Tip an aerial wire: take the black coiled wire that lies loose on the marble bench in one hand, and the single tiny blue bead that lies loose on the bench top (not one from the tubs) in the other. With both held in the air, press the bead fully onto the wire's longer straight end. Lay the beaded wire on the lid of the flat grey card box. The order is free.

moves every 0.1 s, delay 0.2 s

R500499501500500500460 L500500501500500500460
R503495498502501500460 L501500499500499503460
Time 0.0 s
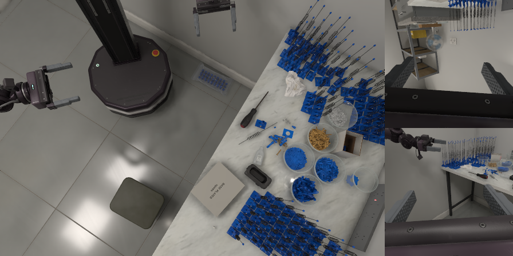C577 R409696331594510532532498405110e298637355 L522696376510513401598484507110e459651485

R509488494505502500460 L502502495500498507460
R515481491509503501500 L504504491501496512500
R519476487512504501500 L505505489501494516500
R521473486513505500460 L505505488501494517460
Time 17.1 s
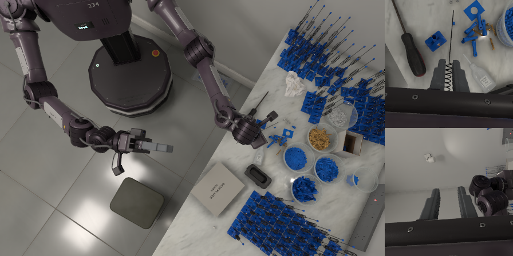C577 R487682275595474484528596509029e364726331 L562737299540591513542494410010e508717371

L473471486489513500500
L472471485488514500500
L472471485488514499500
L472470486488513499500
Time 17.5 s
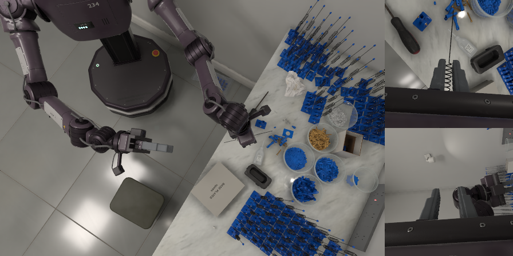C577 R487682275595474484528596509029e364726331 L552726293540591491526479406010e508720372

L472470486488513499500
L472469486488513498500
L472469485488513497500
L471469485487513496500
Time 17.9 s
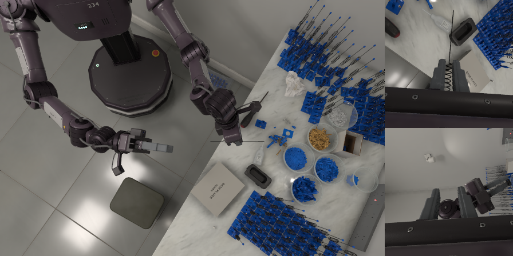C577 R487682275595474484528596509029e364726331 L539712285536586463503459409010e502724369

L471469486487513496500
L472469487487513496500
L472469486487512496500
L471469486487512495500
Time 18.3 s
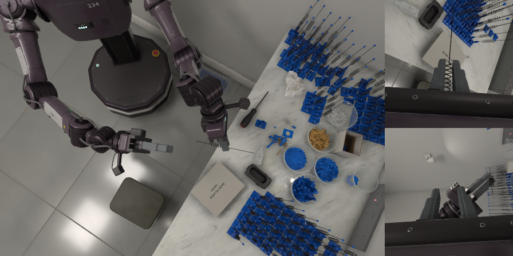C577 R487682275595474484528596509029e364726331 L526698278531574440482443420010e493725365

L471468487487512495500
L472468488487511495500
L476472490488509495500
L481479492491506496500
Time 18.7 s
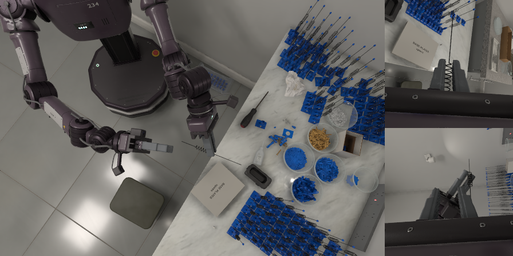C577 R487682275595474484528596509029e364726331 L514684272522558422464431438010e482725360

L489488496495503498500
hold
hold
hold
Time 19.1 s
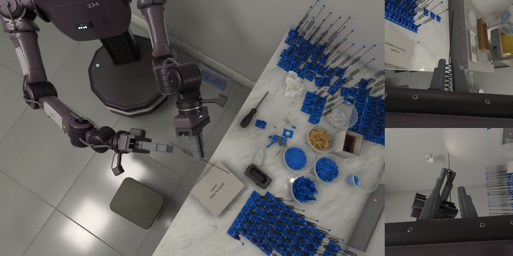C577 R487682275595474484528596509029e364726331 L508677268519549415456426449010e477725358

hold
R507497500
R515495499
R521493499500500501500
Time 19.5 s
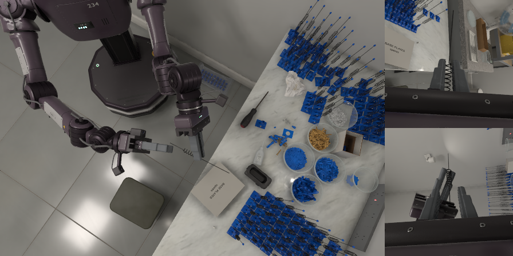C577 R488682275595474484528596509029e364726331 L508677268519548414456426449010e477725358

R523493497
R520493497
R514495498501501500500
R509496499
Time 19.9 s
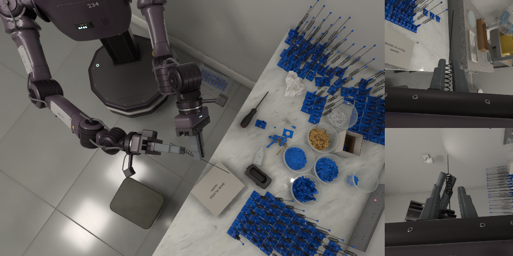C577 R499679274595475484527596509029e374718330 L508677268519548415456426449010e477725358

R506496500
hold
R500498501
R499499501499500500472
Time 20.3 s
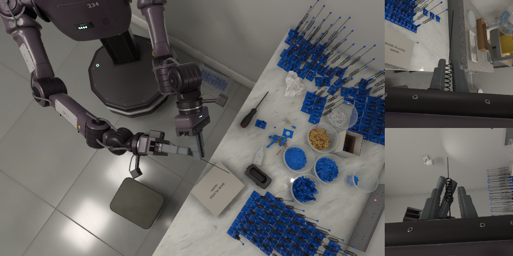C577 R502678273595475483527596509029e378716330 L508677268519548415456426449010e477725358

hold
R498499501500500500500
hold
hold
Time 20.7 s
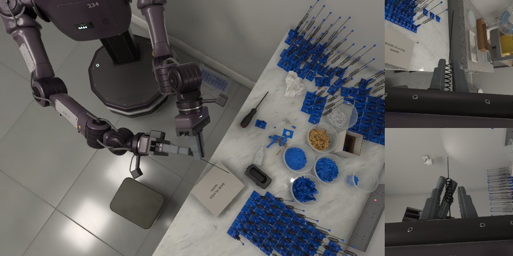C577 R502678273595475483527596509029e378716330 L508677268519548415456426449010e477725358

hold
hold
hold
L499499501500500500512
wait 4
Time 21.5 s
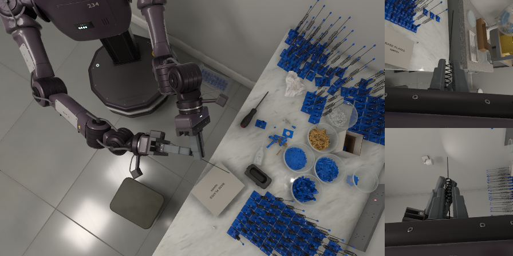C577 R502678273595475483526596509010e378716330 L508677268519548414456426449010e477725358

hold
L498497504
L497494510
R499499502 L496489517
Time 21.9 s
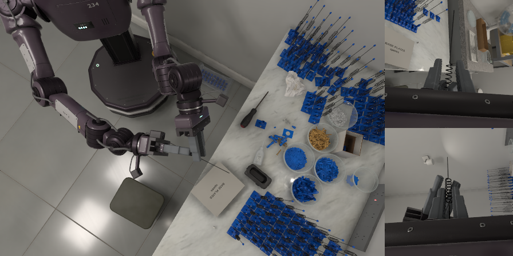C577 R502678273595475483527596509010e378716330 L508677269518549415456426449022e477725358

L497484524
L501477530
L507470535
L517479534503498500494
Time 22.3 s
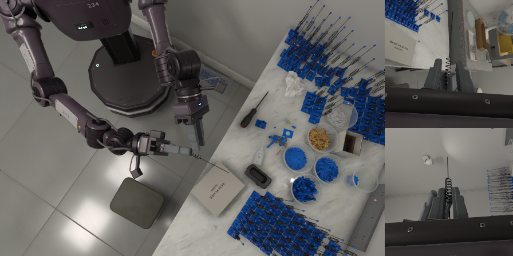C577 R502678273595475483527596509010e378716330 L507672277519548414456426449022e480725359

L527501528508494502500
L533521519511491504500
L535533512513490504500
L534538509514489504500
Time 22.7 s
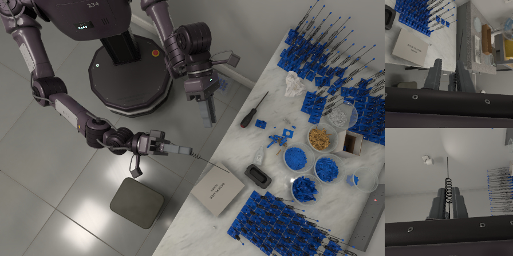C577 R502678273595475483527596509010e378716330 L519670291524557421463430438016e492721362

L534540508514488503500
L534539509513487502500
L534539510513487503500
L534538510513487503500
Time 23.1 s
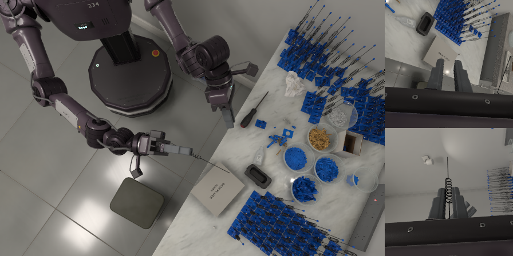C577 R502678273595475483527596509010e378716330 L533685294532572438478442422016e499723367

L534538509513487502500
L534538509512487501500
R498499501 L534538510512487501500
L533537511512487500500
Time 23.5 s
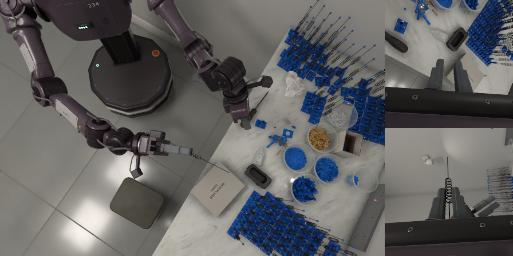C577 R502678273595475483527596509010e378716330 L549703298539584461497459409016e507725374

L533536510512487500500
L533537510512486500500
L532536510512486499500
L533535510512487498500
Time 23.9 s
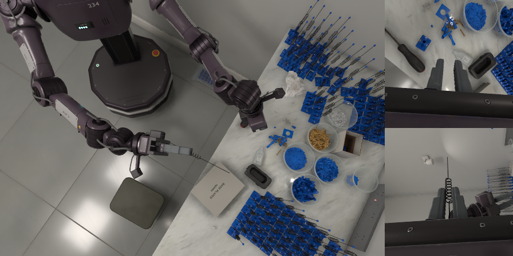C577 R502678273595475483527596509010e377716330 L564721303543589486517477404016e512723378

L533535510512487498500
L529532509510488498500
L523526507508491498500
L514516505505494498500
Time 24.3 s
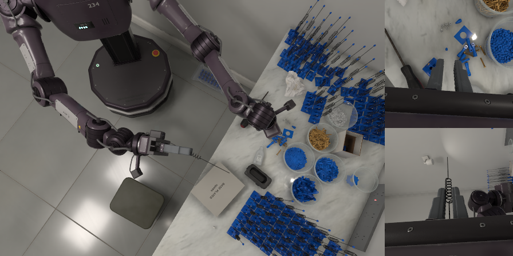C577 R502678273595475483527596509010e377716330 L581739308544588515539496408016e513715374

hold
L498498501500500500500
hold
hold
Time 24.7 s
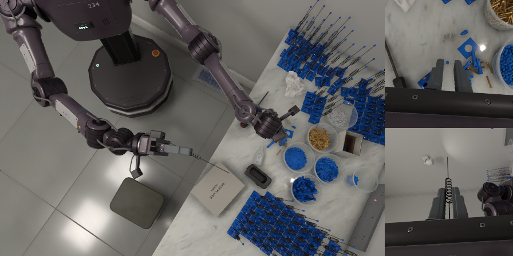C577 R502678273595475483527596509010e377716330 L585744309544587522544500410016e511710371

L498499501
hold
hold
hold
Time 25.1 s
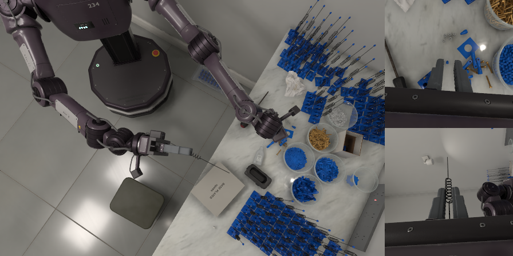C577 R502678273595475483527596509010e377716330 L585744309544587522544500410016e511709371

hold
L497498504
hold
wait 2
L501512503500499499500
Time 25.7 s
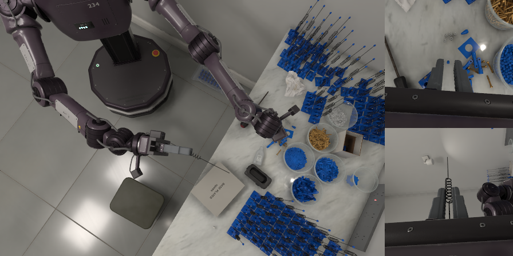C577 R502678273595475483527596509010e377716330 L585743309544587522544500410016e512710371

L504525505500498499500
L504526505
L502520504500499499500
L501514504
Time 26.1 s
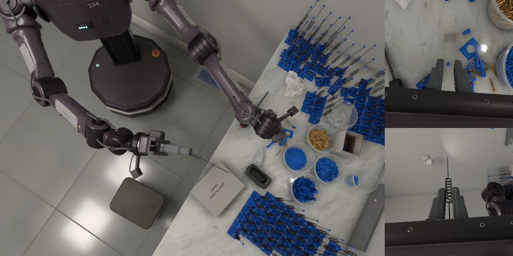C577 R502678273595475483527596509010e377716330 L587751310544587523546500411016e510712371

L500509503
L499504503
hold
hold
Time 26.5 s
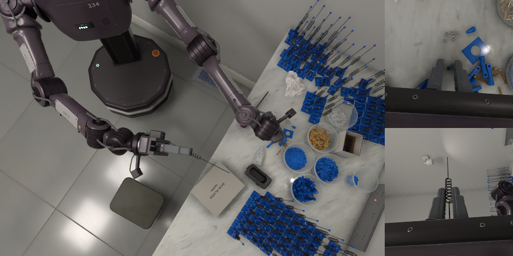C577 R502678273595475483527596509010e377716330 L588757310545586523547500412016e510712370

L498499503500500500484
hold
hold
hold
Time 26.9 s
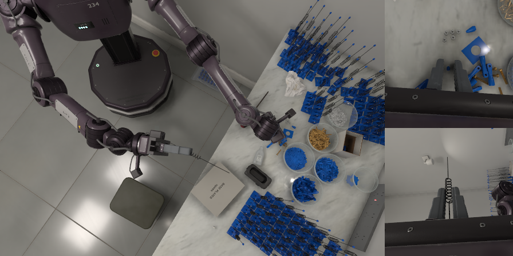C577 R502678273595475483527596509010e377716330 L588757310545586523547500411015e510712370

hold
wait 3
L496491501
L494481499
L489466496499502500500
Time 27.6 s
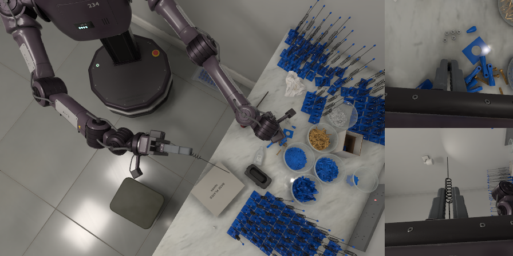C577 R502678273595475483527596509010e377716330 L588757311545586523547500411004e510712370

L483456492497504500500
L478456486496508500500
L476459480494512500500
L474461476493514500500
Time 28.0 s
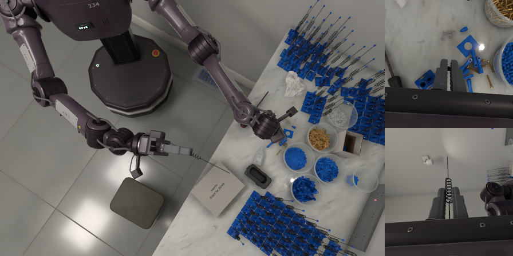C577 R502678273595475483527596509010e377716330 L584744307545587520543498410004e511712371

L473461476493514499500
L473460476493514498500
L474460475493514498500
L474461475492514498500
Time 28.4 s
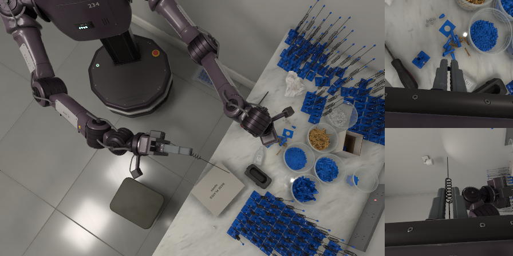C577 R502678273595475483527596509010e377716330 L573726297548588501524488404004e511712371

L473461476492514497500
L473460476493514496500
L473459475493514496500
L473460475493514496500
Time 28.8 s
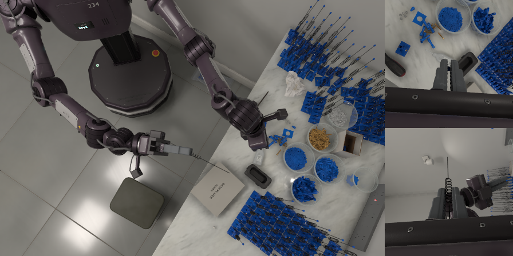C577 R502678273595475483527596509010e377716330 L562709285550585481502477403004e507710367

L473459475492514495500
L473459476492514494500
L473459476492513494500
L473460476492513494500
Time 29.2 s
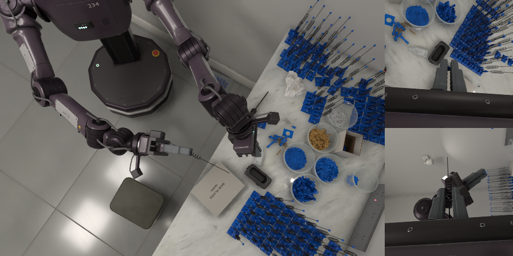C577 R502678273595475483527596509010e378716330 L551691273549578461480467408004e502704362

L473462477493513494500
L474472479494511494500
L477484482494508495500
L483495491496504497500
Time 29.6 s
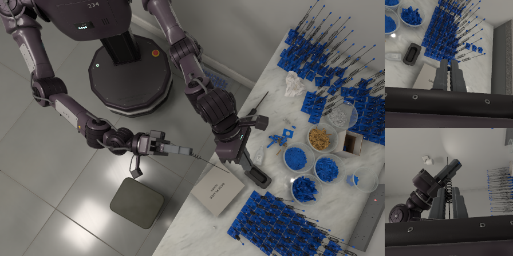C577 R502678273595475483527596509010e378716330 L538672260546567442456460420004e494696357

L489501500
L493502503500501500500
hold
hold
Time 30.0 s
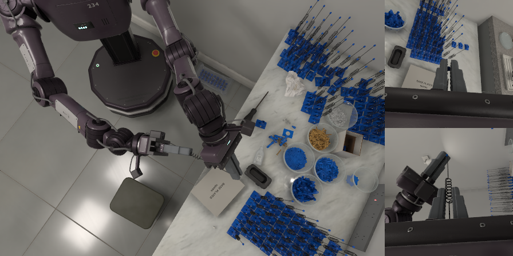C577 R502678273595475483527596509010e378716330 L532671257545563436450458424004e492698356

hold
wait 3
L500498500
hold
L499499501
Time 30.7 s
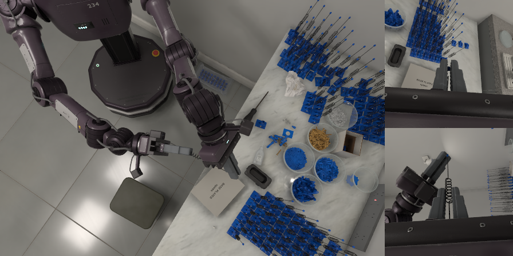C577 R502678273595475483527596509010e378716330 L532671257544563436450459424004e492698356

hold
hold
L497500502
L496500503
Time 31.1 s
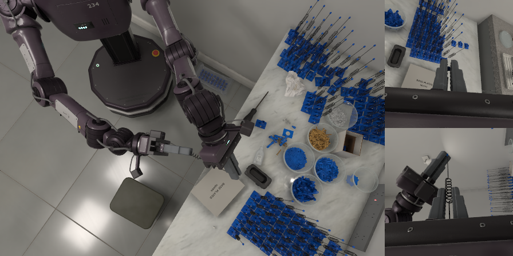C577 R502678273595475483527596509010e378716330 L532671257544563436450458424004e492698356

L495500503
L496499503
L497499502
hold
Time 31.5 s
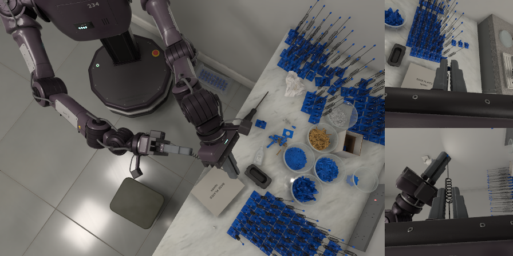C577 R502678273595475483527596509010e378716330 L531671257544563436450458424004e492699356

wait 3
L497500502
L495500503
L495500504
L496499503
